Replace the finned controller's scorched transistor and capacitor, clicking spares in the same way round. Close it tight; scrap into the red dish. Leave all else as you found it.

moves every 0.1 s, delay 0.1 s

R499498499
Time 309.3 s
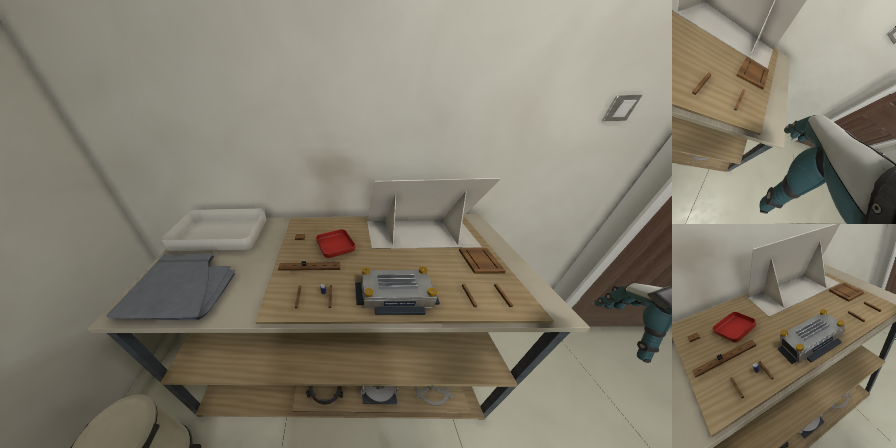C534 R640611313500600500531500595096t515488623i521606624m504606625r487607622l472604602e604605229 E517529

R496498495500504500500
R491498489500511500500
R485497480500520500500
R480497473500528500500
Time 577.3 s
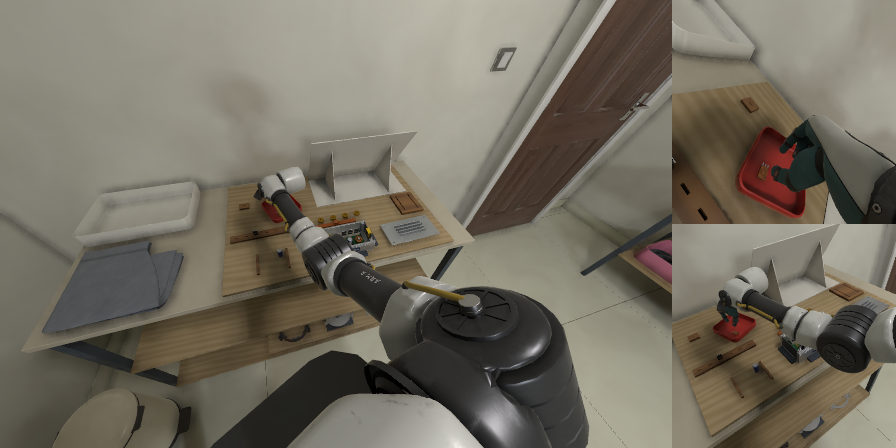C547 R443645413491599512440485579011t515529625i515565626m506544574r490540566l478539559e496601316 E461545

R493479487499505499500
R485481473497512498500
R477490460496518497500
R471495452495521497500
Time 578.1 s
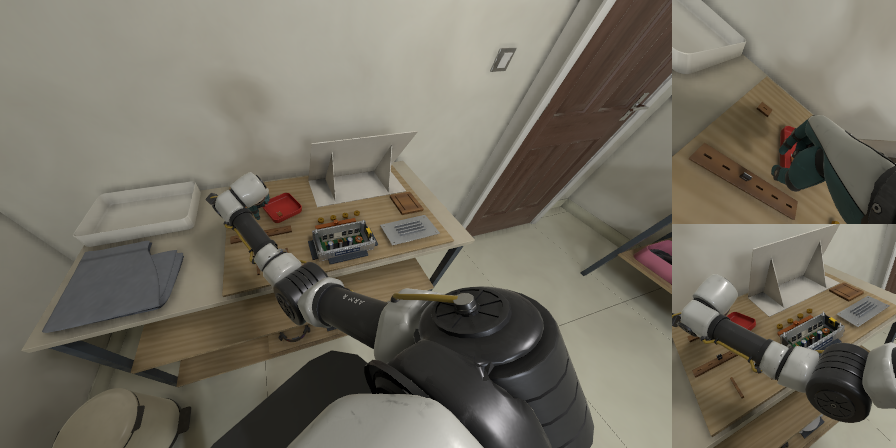C547 R430639391498600505473495596009t515530625i515564626m506544574r490540566l478539560e483606300 E461545

R495519491
R499512498
R500504499
hold
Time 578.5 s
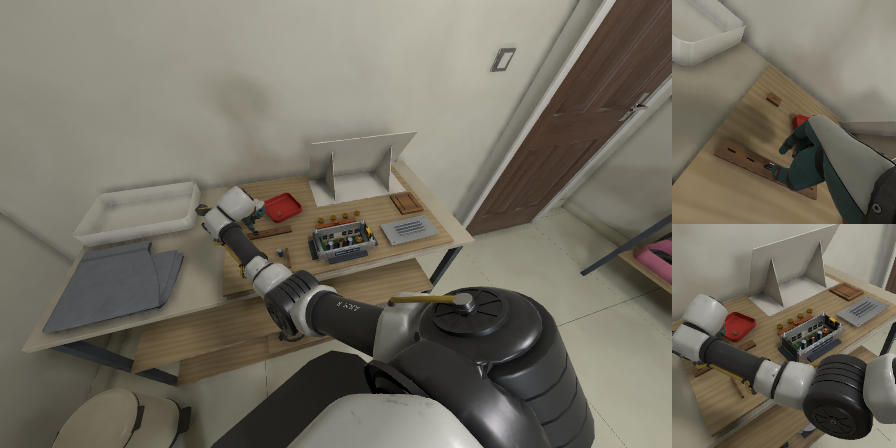C547 R427647385500600502481498598009t515530625i515564626m506544574r490540566l478539560e480606297 E461545

R500498498
hold
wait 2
R502505496502501500500
R503512494504502501500
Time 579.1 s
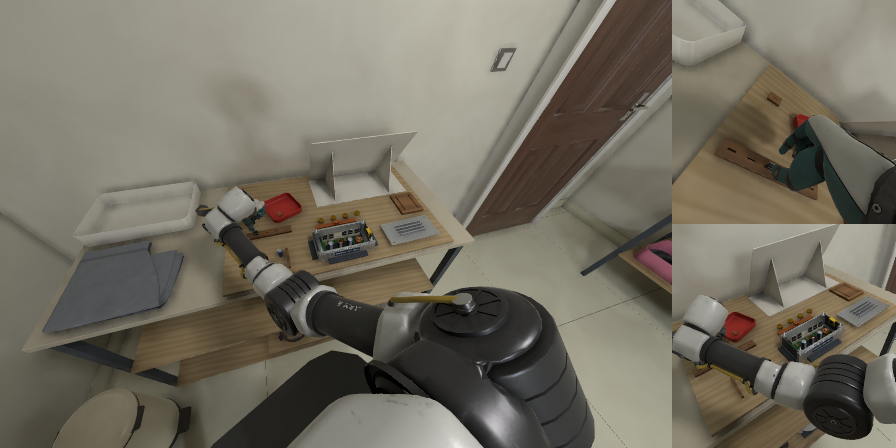C547 R427647385500600502481498598009t515530625i515564626m506544574r490540566l478539560e480606297 E461545

R503516494504502501500
R501513497
R500508498
hold
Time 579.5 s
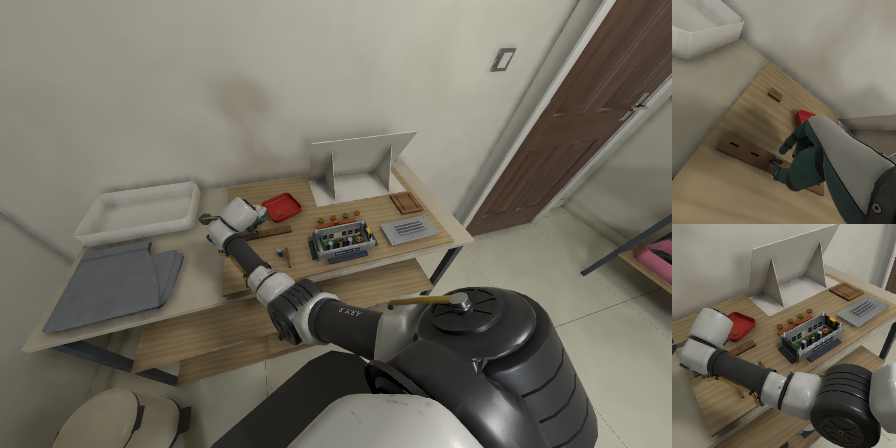C547 R428652384499600506483494598009t515530625i515564626m506544574r490540566l478539560e482609294 E461545

hold
hold
Rt500506500i501494500
hold
R500498499t500506500i501493500
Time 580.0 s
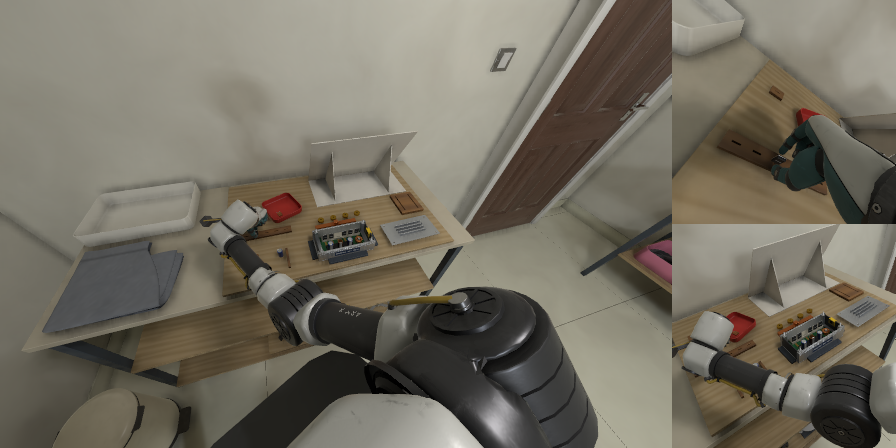C547 R428653384499600506483494598007t515531625i516562626m506544574r490540566l478539560e482610293 E461545

Rt500506500i500493500
Rt500505500i500494500
Rt500506500i501494499
Rt500508497i501490497
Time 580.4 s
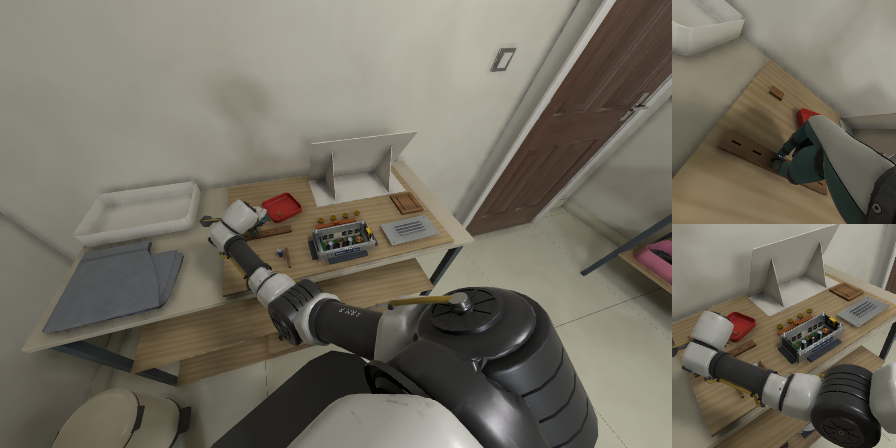C547 R428653384499600506483494598000t515538625i516555626m506544574r490540566l478539560e482610294 E461545

Rt502521491i504478490m500500497r500500497l501501498
Rt504532483i507467482
Rt505535481i508466479m500500497r500500497l501500497
Rt505534482i507466480m500500497r500500497l500500498
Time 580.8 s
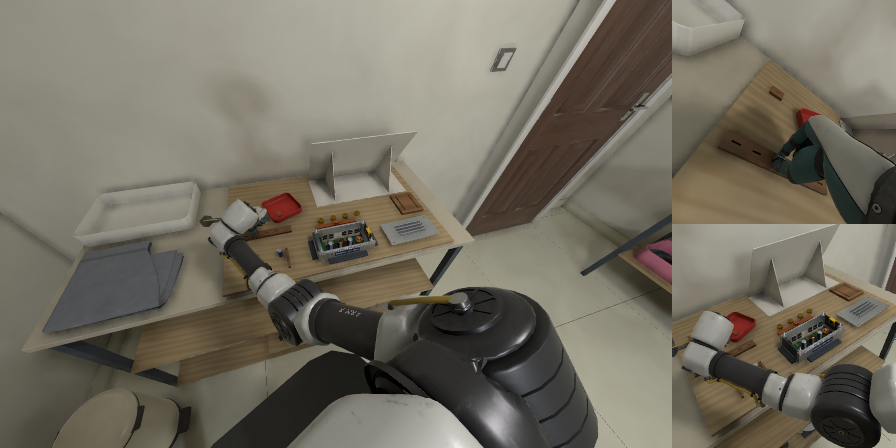C547 R428653384499600506483494598000t515539624i516553626m506544571r490540564l479540558e482609293 E461545

Rm500500497r500500497l500500498
Rm500500497r500500497l500500498
hold
Rm500500497r500501497l500501498
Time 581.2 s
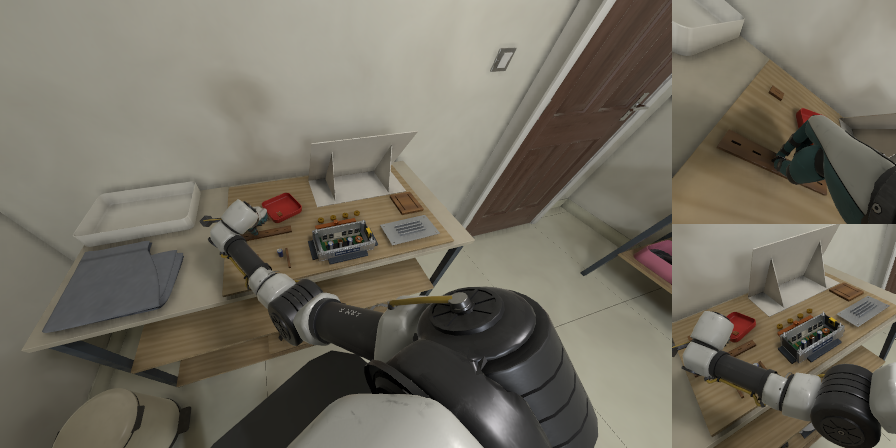C547 R428653384499600506483494598000t515540624i517553626m506544568r490540560l479540555e482610293 E461545

hold
R500496499m500500497r500501498l500501498
R500493499
R500489499m500501498r499501498l500501498
R500487498
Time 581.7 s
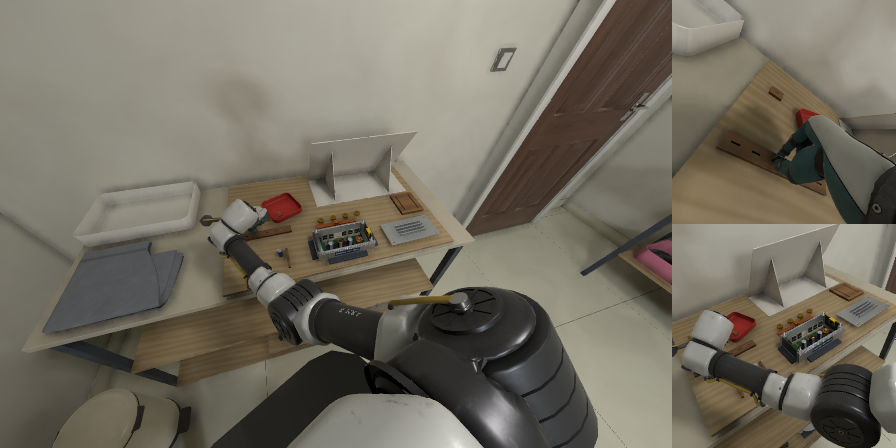C547 R428652384499600506483494598000t515540624i517553626m506544564r490541558l478541552e482609293 E461545

R500484498
R500484498r500502499
R500486499
R500492499
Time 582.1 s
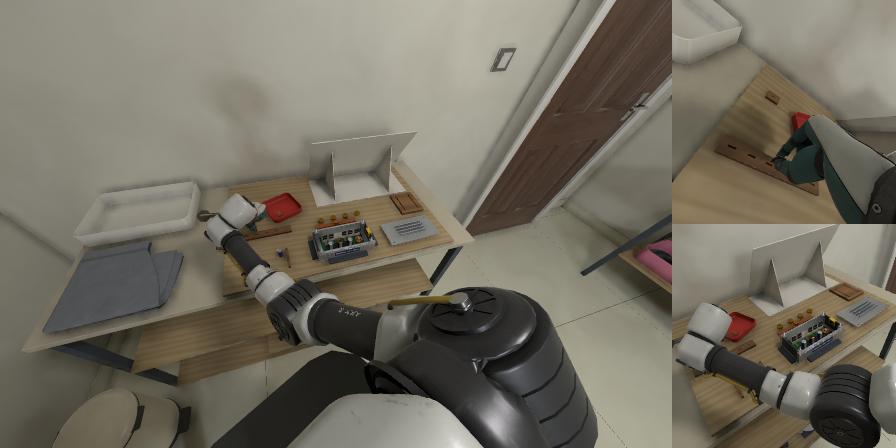C547 R428647384499600506483494598000t515540624i517553626m506545563r490542556l478542551e481609293 E461545

hold
hold
hold
R500485499
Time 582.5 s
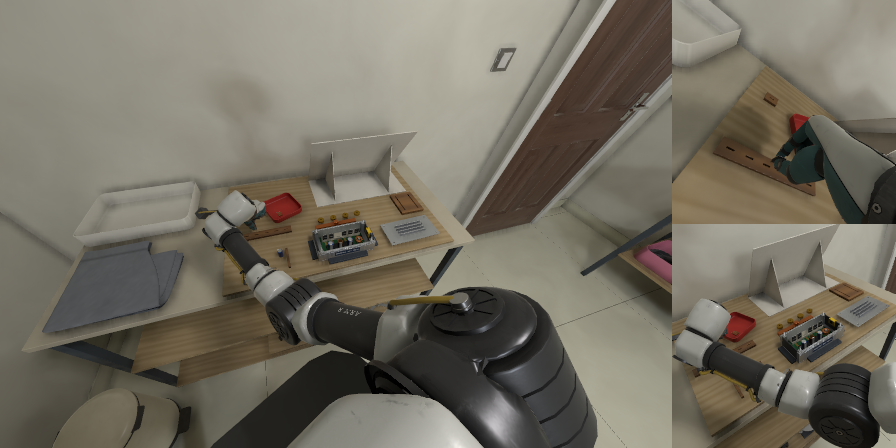C547 R428646384499600506483494598000t515540624i517553626m506545563r490543556l478542551e481609293 E461545

R504473498
R521471498
R540481497501501499500
R554490497501502500500
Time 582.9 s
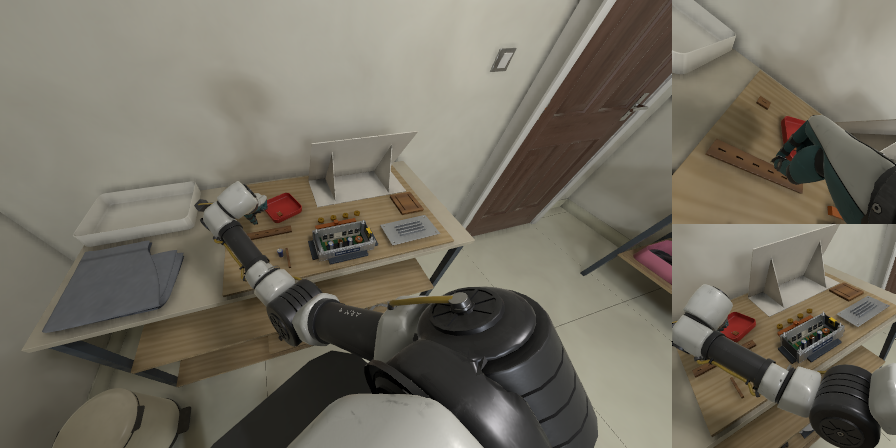C547 R433638384499600506483494598000t515540624i517553626m506545563r490543556l478542551e482609293 E461545

R558495497501502500500
R560498497
R560498496501501499500
R559498496501502500500t506533482
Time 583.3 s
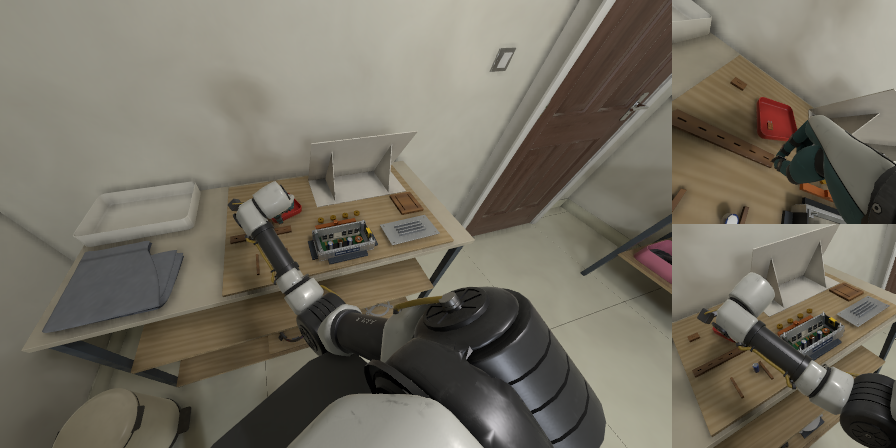C547 R456636383499600508486492599000t515540624i517553626m506545563r490543556l478542551e494620291 E461545

R559498496501502500500
R560498497501502500500
R559498497
R560499497501502500500
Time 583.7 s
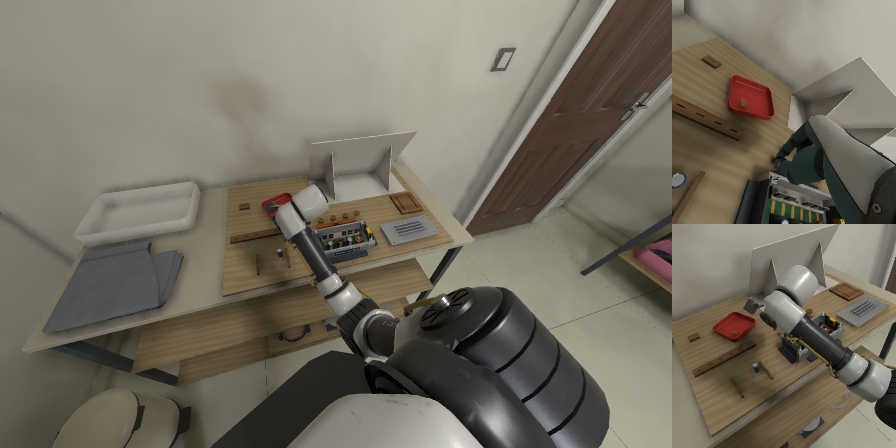C547 R480636382499600510488490599000t515540624i517553626m506545563r490543556l478542551e515627291 E461545

R556500497
R544509497
R528519497500501500500
R513524498
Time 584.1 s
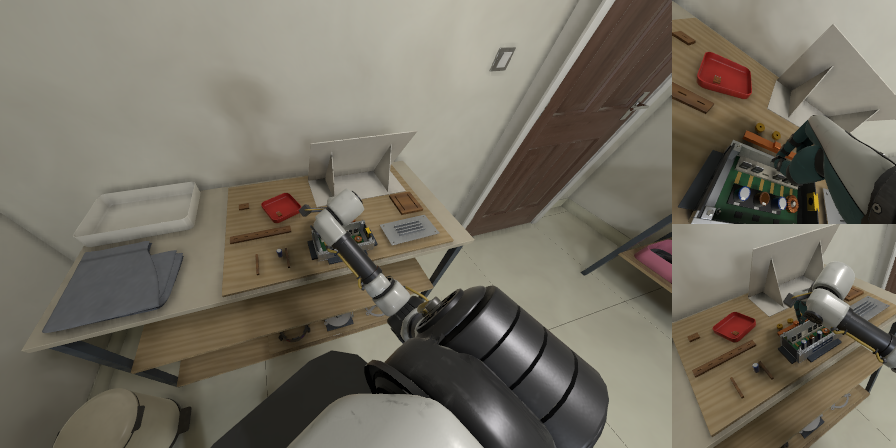C547 R500639381499599510490489599000t515540624i517553626m506545563r490543556l478542551e543627292 E461545

R504522498
R500513499501500499500
R499505499
hold
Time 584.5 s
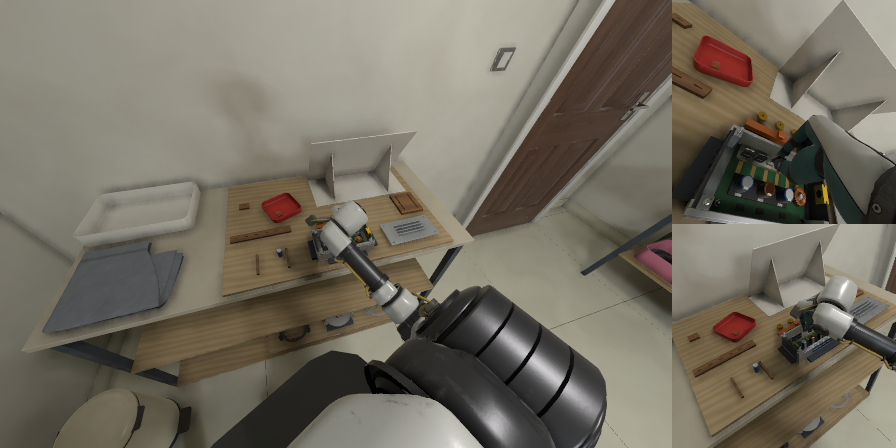C547 R502647381499599511490489599000t515540624i517553626m506545563r490543556l478542551e548627288 E461545

hold
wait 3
Rt507533482
hold
hold
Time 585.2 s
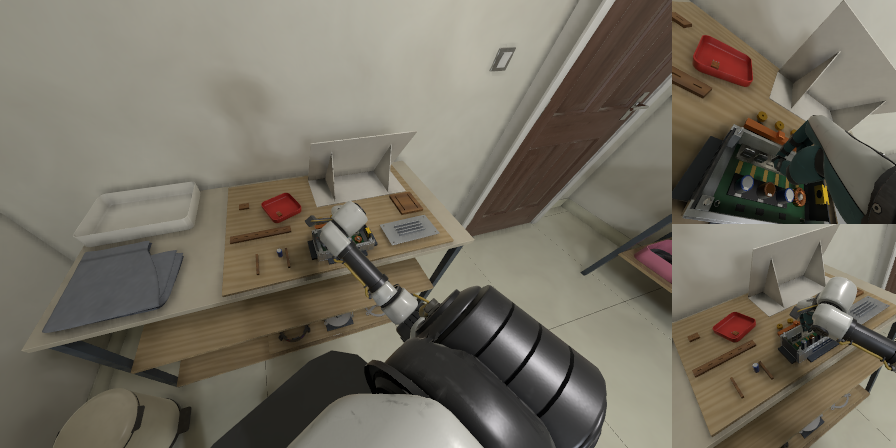C547 R502647381499599511490489599000t515540624i517553626m506545563r490543556l478542551e548627288 E461545

hold
hold
hold
R499499500
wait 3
R500502498501500501500
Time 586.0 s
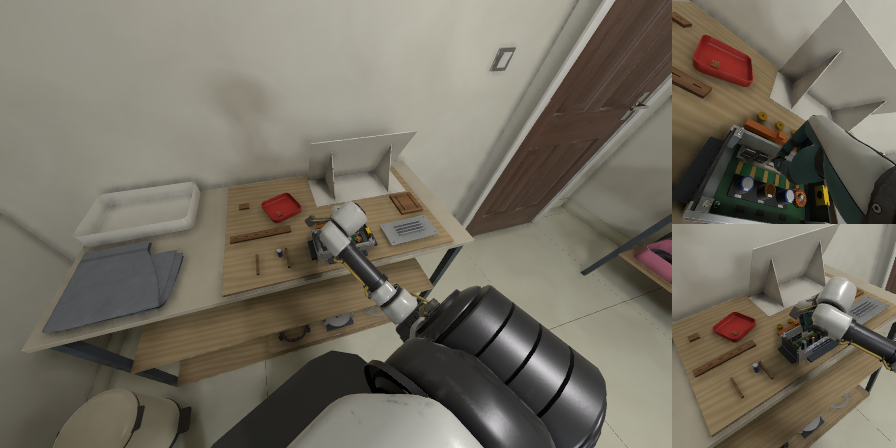C547 R502647381499599511490489599000t515540624i517553626m506545563r490543556l478542551e548627289 E461545

R500506498
R500507498
R499506498501500500500
R499505499
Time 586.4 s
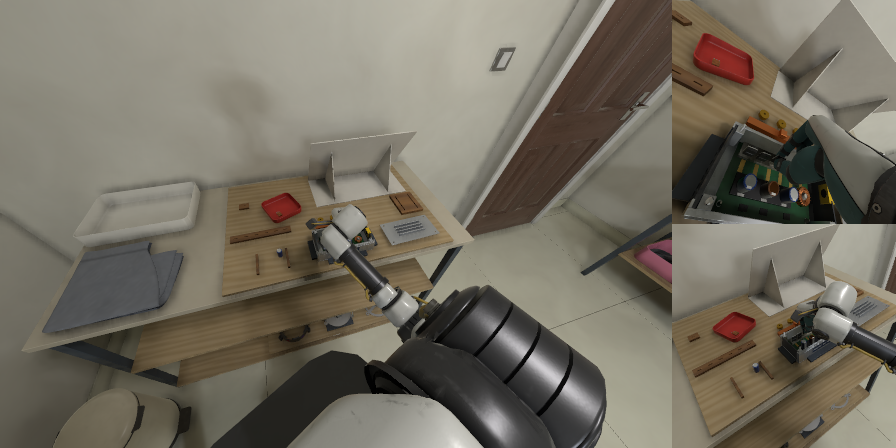C547 R502649381498599512490488599000t515540624i517553626m506545563r490543556l478542551e548628287 E461545

R500505499502500500500
R500506499502500500500
R500507498502500500500
R500507499501500500500
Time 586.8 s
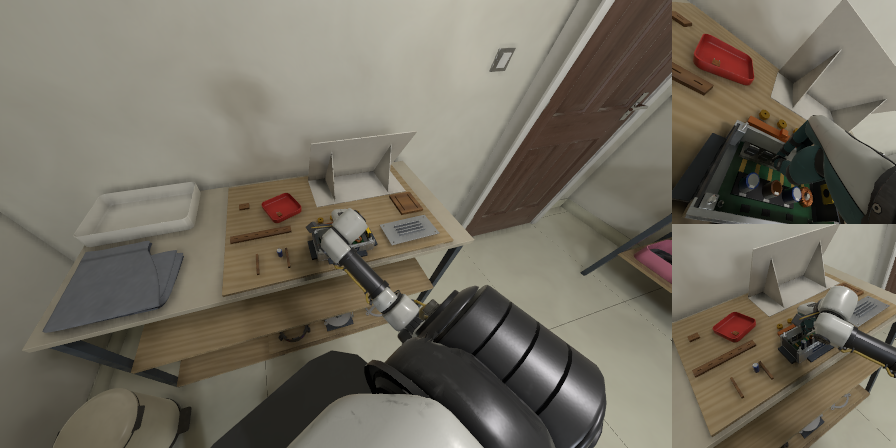C547 R502650381498599516490484598000t515540624i517553626m506545563r490543556l478542551e549628286 E461545

hold
hold
hold
R500506499
R500507499
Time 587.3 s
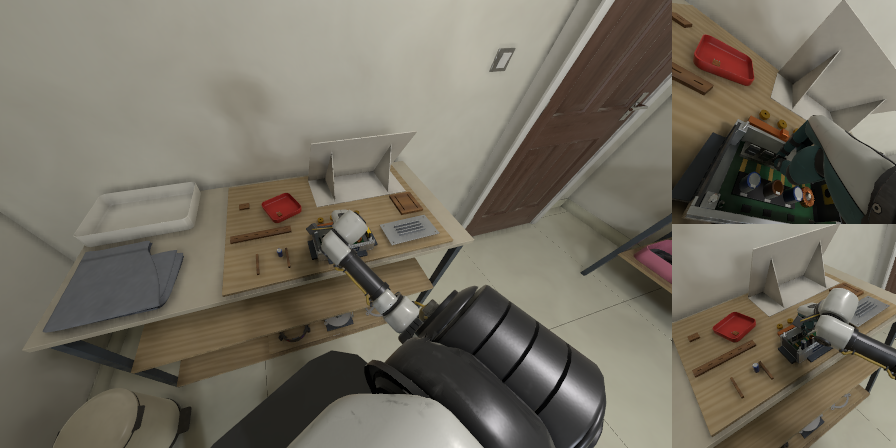C547 R502651381498599516490483598000t515540624i517553626m506545563r490543556l478542551e549629285 E461545

R500507499
hold
hold
R500502499
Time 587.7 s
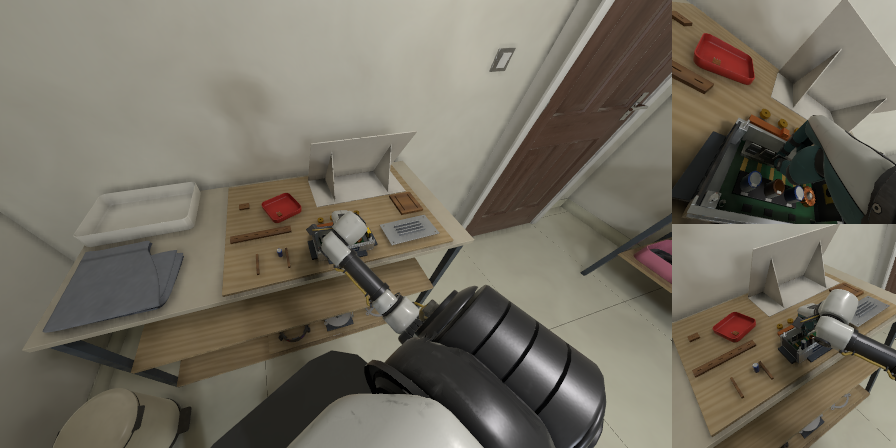C547 R502652381498599516490484598000t515540624i517553626m506545563r490543556l478542551e549629285 E461545

R500500499
R500498499
R499496499
R499496499
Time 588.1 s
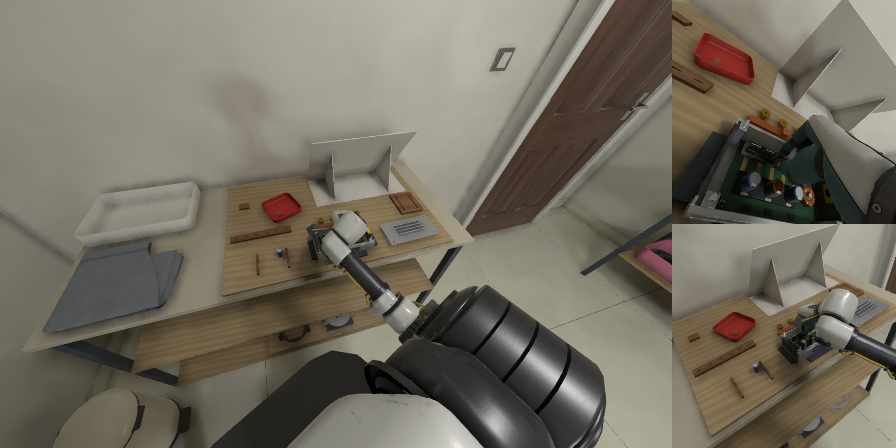C547 R502651381498599516490484598000t516540624i517553626m506545563r490543556l478542551e549629285 E461545

hold
hold
R500499499
R500501499
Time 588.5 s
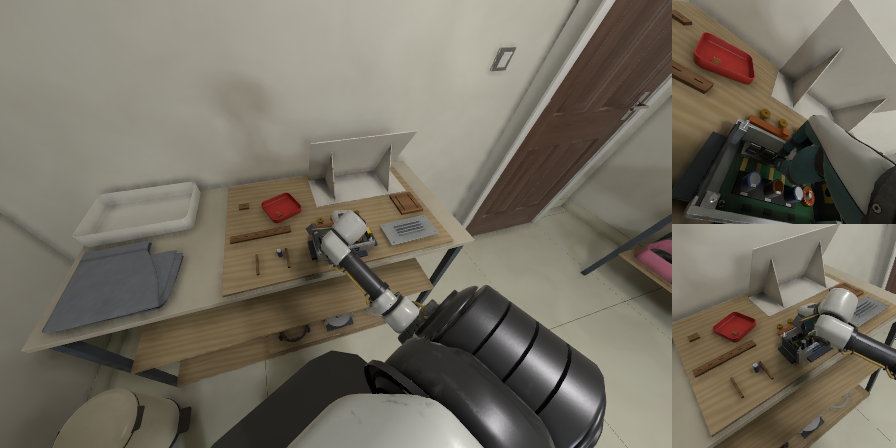C547 R502651381498599515490485598000t516540624i517553626m506545563r490543556l478542551e549629284 E461545

R500502499
hold
Rt507532483i507466480
hold
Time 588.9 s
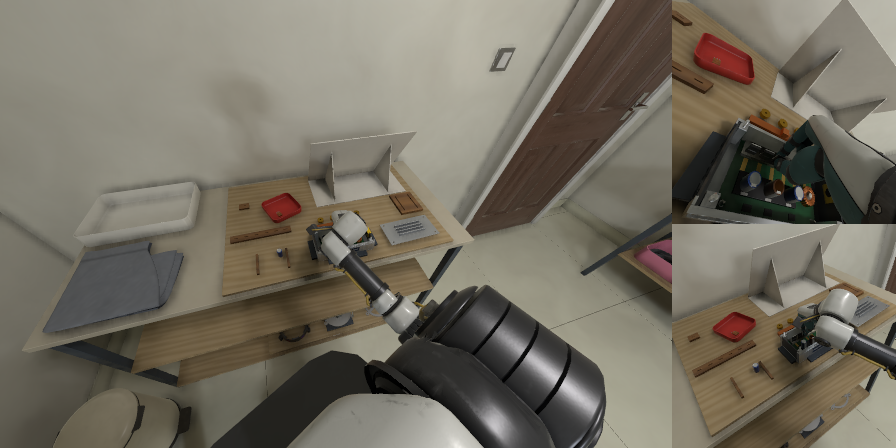C547 R502651381498599516490484598000t516540624i517553626m506545563r490543556l478542551e549629285 E461545

hold
Rt503517493i503481492
Rt499500500i501500500
Rt500498500i499502500
Rt500496500i499504500
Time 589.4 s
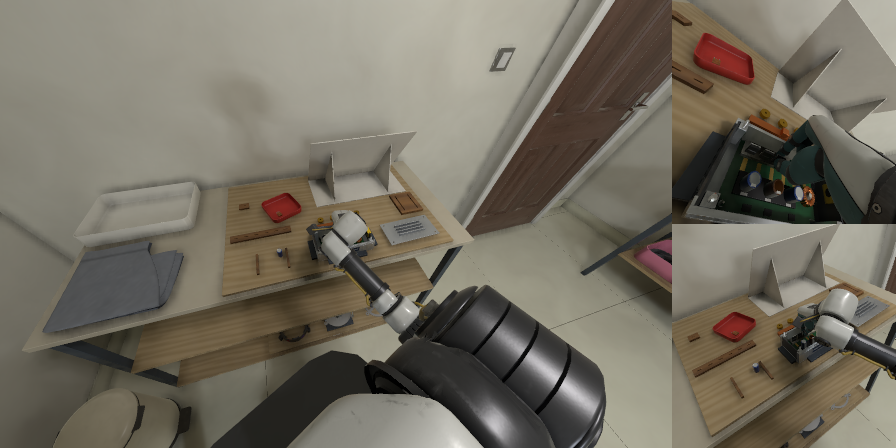C547 R502651381498599516490484598000t516539624i518554626m506545563r490543556l478542551e549629285 E461545

hold
Ri499503500
Rt500500499i499504500
Rt500501500i499504500
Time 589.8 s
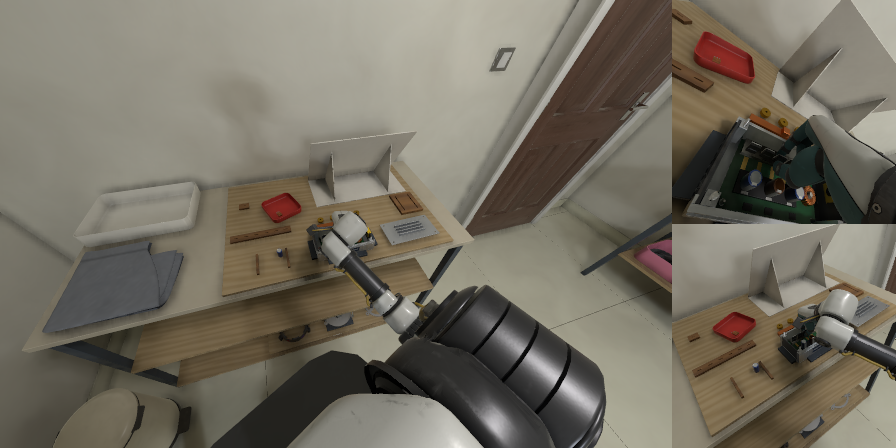C547 R502652381498599516490484598000t516535624i517555626m506545563r490543556l478542551e549629284 E461545

R499498500i499505500
R499495500i499505501
R499491500
R499486501i499505502
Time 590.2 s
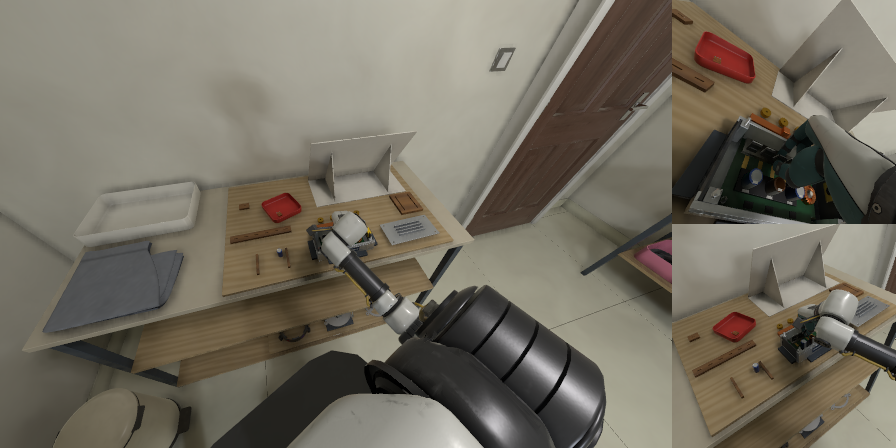C547 R502651381498599516490484598000t516536624i516556625m506545563r490543556l478542551e549629285 E461545

R499483501i499505501
R499483500i500501500m500499503r500498502l500499502
R499486499t500499500i501499499m500498503r500498504l500498504
Ri500498499m500498504r500499504l500499503
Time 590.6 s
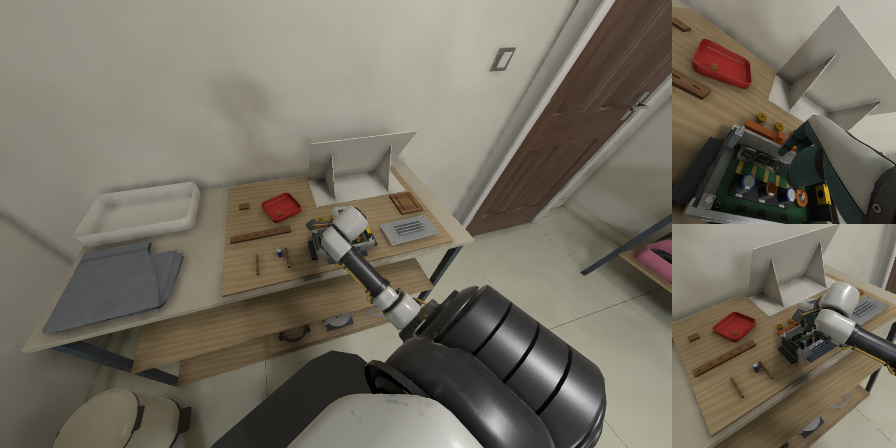C547 R502646381498599516490484598001t516536624i516561626m506545564r490543556l478541551e549628286 E461545

Rm500498504r500499502
Rm500500506r500499505l501500502
Rm500501505
R500497499500499500500t499492500i499507500m500501504r500500504
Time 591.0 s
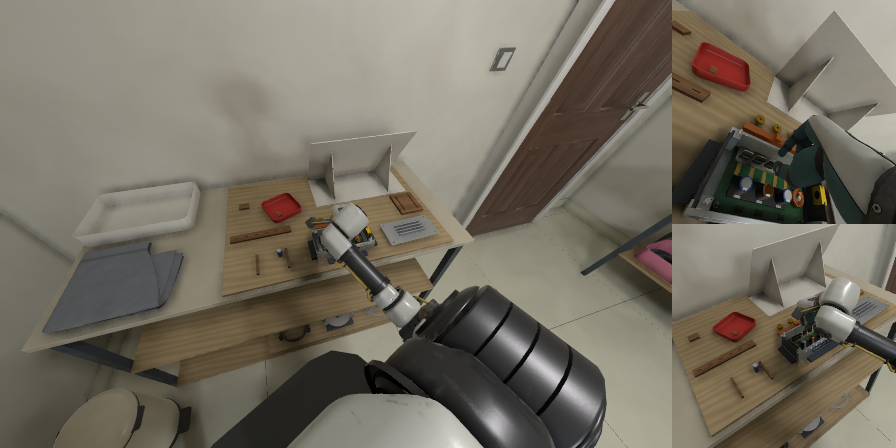C547 R502645381498599516490484598000t516535624i516559625m506542569r490541561l478540555e549628287 E461545

R500490501500494500500r500500502l500500502
R499483504499487500500m500500502r500500502
R499485509498475499500l500500502
R499491513497464498500
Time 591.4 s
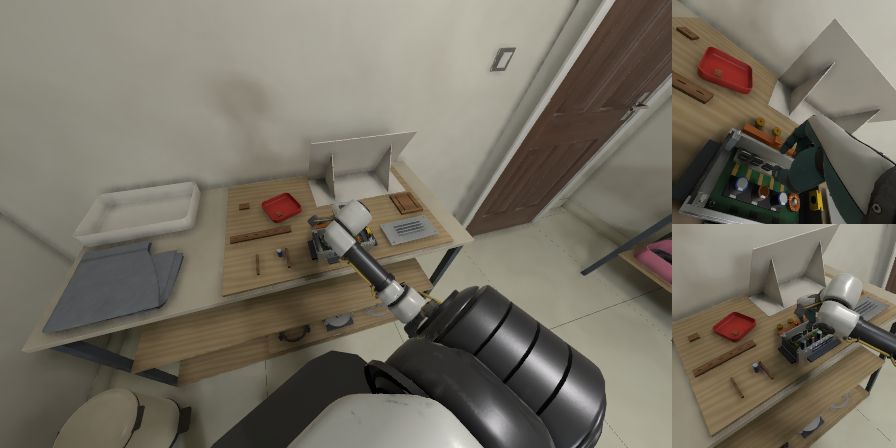C547 R502641382496599514478485597011t515528624i515565625m507543574r490540565l478540558e558622293 E461545

R499496514496458498500
R498497514496457498500l500499501
R498497514497458498500
R498497515498458498500
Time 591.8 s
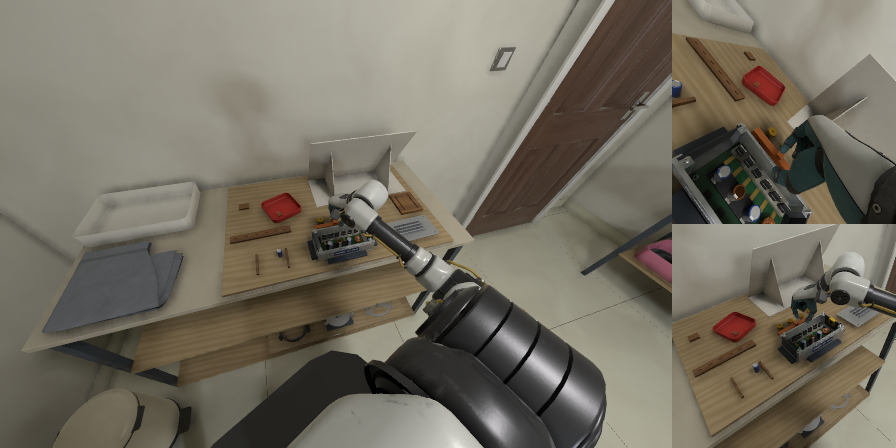C547 R501640387494600507435491576012t515528624i515566625m507543574r490540566l478540559e568611303 E461545

R498496515498459498500
R498497515499458497500l501500500
R497497514499457497500
R497500513500459497500
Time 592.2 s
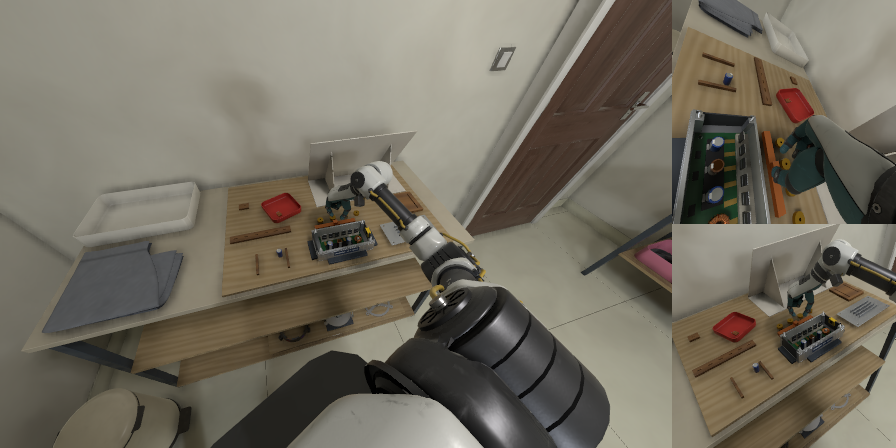C547 R501640393496600502404496529012t515527624i515566625m507543575r490540566l478539559e560604316 E461545

R497503510500464497500
R497508507501471497500
R498513503501482498500
R500515499
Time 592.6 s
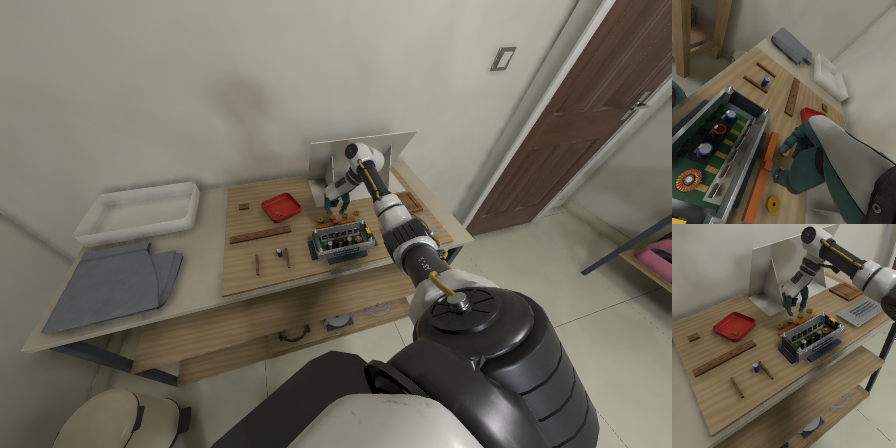C547 R500642397499600500402499479012t515527624i515566625m507543575r490540566l479539559e538597328 E461545

R501510498500499499500
R501503498
hold
hold
